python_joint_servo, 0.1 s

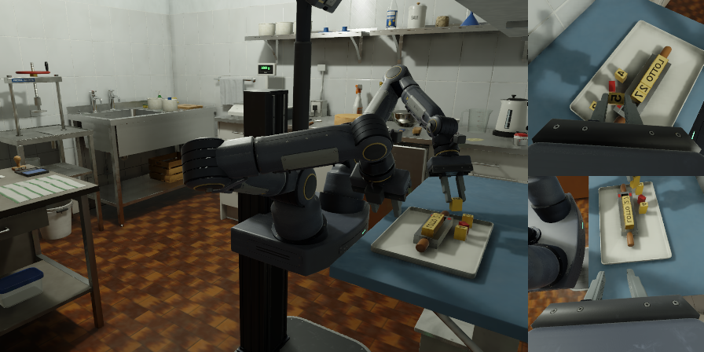R joints 90 50 112 114 149 -81 -58, 327 -232 149, 1 60 -80, 100 -2 0, 39. L joints 59 25 76 125 142 -31 -24, 417 115 94, 35 -47 -81, -86 -51 -7, 27. Torso joints 454. Base. Camera 569 -1057 456, -55 79 -27, 82 57 0
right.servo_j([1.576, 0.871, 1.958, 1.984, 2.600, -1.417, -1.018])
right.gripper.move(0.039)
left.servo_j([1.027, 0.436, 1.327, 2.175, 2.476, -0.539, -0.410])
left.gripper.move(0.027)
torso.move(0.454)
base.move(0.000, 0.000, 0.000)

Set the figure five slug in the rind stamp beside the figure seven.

left.servo_j([1.074, 0.547, 1.405, 2.147, 2.482, -0.650, -0.590])
left.gripper.move(0.000)
